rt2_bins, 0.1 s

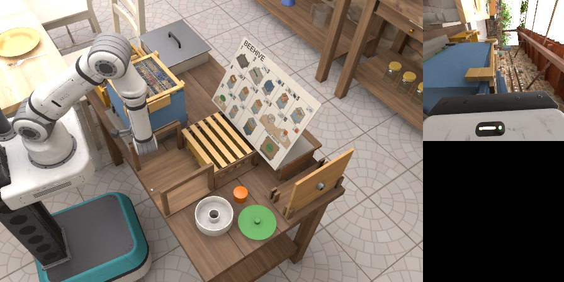R 369 58 247, 7 99 -7, -1 8 100, 12. Base. Camera 226 -966 1288, 25 56 -79, 91 -42 0

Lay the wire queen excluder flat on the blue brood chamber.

0 129 122 128 128 128 128 202 128 128 128
